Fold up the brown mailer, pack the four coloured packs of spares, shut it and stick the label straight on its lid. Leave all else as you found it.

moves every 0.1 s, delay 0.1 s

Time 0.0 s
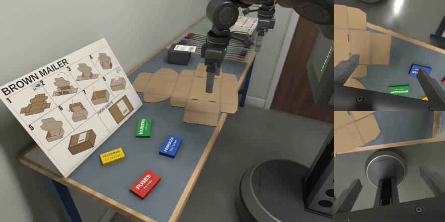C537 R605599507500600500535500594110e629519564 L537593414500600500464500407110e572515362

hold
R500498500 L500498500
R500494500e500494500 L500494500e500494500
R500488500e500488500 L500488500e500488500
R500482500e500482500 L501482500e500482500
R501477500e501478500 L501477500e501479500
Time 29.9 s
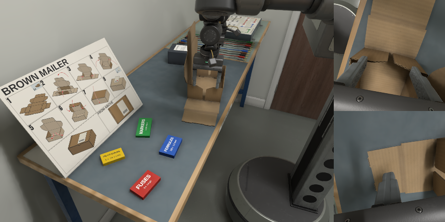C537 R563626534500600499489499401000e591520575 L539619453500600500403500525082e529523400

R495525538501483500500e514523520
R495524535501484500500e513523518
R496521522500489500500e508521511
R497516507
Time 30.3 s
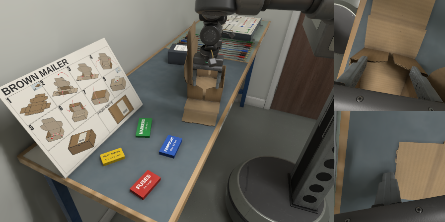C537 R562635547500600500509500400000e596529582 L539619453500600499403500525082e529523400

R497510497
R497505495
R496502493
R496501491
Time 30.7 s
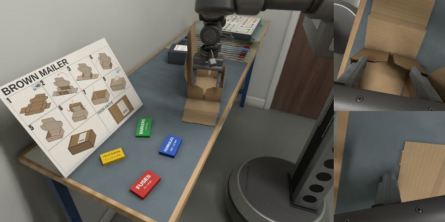C537 R561638546500600500510500400000e595531581 L539619453500600500403500525082e529523400

R497501493
R498500495
hold
hold
R499496495
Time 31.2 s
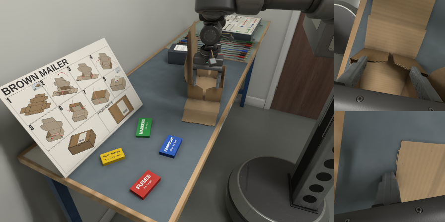C537 R561638545500600501510501400000e594531580 L539619453500600499403500525082e529523400

R499490495
R499484493500500504500
R498481491501500510500
R497480488503502517500
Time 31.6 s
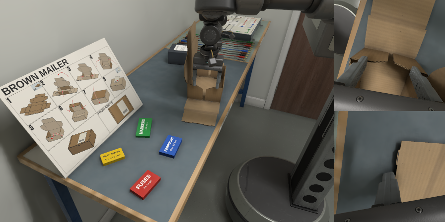C537 R561632544494600503509503400000e596528581 L539619453500600499403500525081e529523400

R496480485503504521500
R495482482502509524500
R495486481499515525500
R495490481496518525500
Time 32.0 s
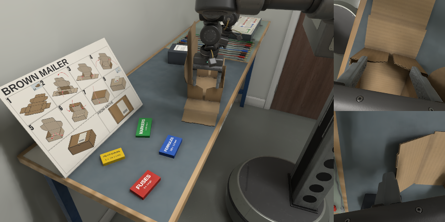C537 R560625540464593510494509401000e597526583 L539619453500600499403500525082e529523400

R496492480494518522500e483506481
R494483475495512514500e476490468
R492472470496506505510e474474463
R490466468e478468463
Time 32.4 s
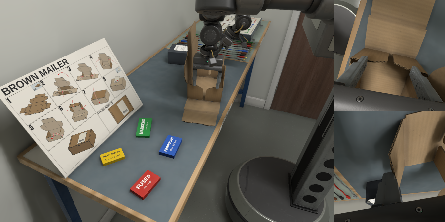C537 R558618531447583514476500403000e588523572 L539619453500600499403500525082e529523400

R489468470499501499531 L500511499
R488475469e484472463
R486482467500500500531e484469456
R484491465e484479453
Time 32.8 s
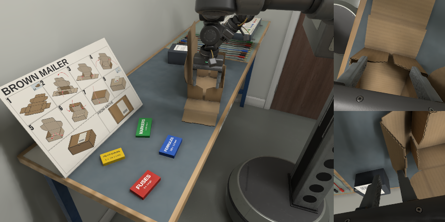C537 R554607519447584513475500403045e582511557 L539619453500600499403500525082e529523400

R483499465500500500537e487491461
R483508466
R483515471
R485521478502501499500
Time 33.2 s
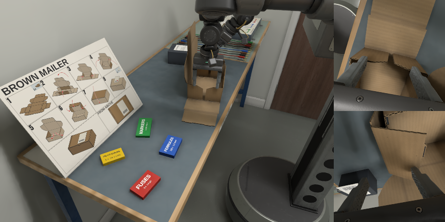C537 R548609506447584513475500403082e577511543 L539619453500600500403500525082e529523400

R488525486503502499500
R491528494505503499500
R494530500506504499500
R497530507506504499500
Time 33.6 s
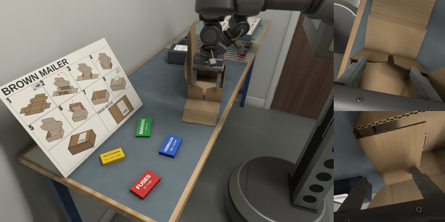C537 R545619502449584520472506404082e573521533 L539619453500600500403500525082e529523400

R499527512504503499488
R500524511502502499500
R499520507501501499462
R499514504
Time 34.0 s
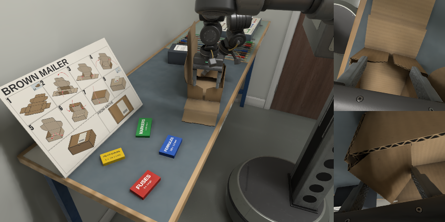C537 R545628505451583525469510406064e573529532 L539619453500600500403500525081e529523400

R499507504500500500460
R499504504501500500468
R500502506
hold
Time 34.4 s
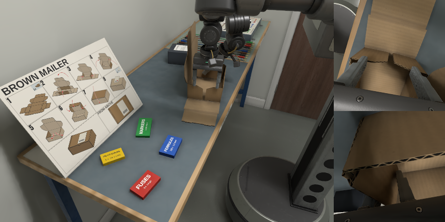C537 R545630506451584524469509405022e573530533 L539619453500600500403500525081e529523400

R498501503501500500490
R498501503501500500490
R498500502502501500491
R498500502503501500491
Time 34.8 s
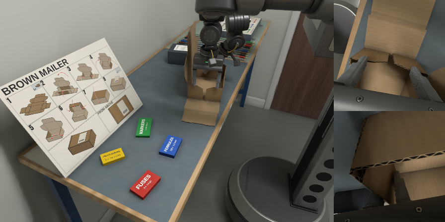C537 R545630506450584523470508405016e573530535 L539619453500600499403500525081e529523400

hold
R498503502501501500495
R498506501500500501500
R497509501499500501500
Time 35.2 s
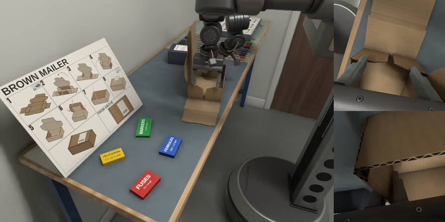C537 R545630506449584520472506404013e574530537 L539619453500600500403500525081e529523400

R498510501499499501500
R497513501498499501500
R498515501498498501500
R497515501e502518509
